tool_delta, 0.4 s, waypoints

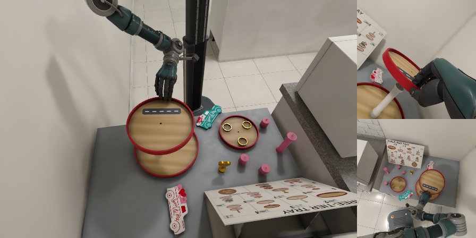R -56 578 518, -15 76 -63, -6 -64 -76, 0, tips 16 38 123, 21 54 125, 6 53 126, -12 57 121, -28 50 109. Base. Camera 1579, -2 81 58, 100 3 0

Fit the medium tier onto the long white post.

R508471503499498503499t498528487i498476487m499485491r500496499l500501500 B500500500
